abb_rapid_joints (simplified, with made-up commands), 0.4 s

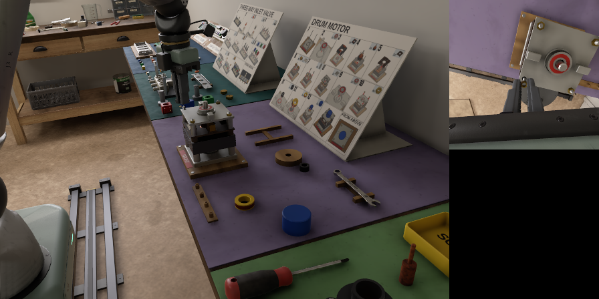R joints 3 21 46 100 -17 66 -152, 437 270 153, 0 0 -100, 35 -94 0, 9. Torso joints 457. Camera 300 -566 442, 24 86 -46, 95 -30 -7
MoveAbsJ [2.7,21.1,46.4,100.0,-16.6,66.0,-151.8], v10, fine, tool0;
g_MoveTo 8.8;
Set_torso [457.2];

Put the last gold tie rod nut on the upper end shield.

MoveAbsJ [2.4,21.9,45.9,101.4,-17.3,64.1,-151.2], v40, fine, tool0;
g_MoveTo 0.4;
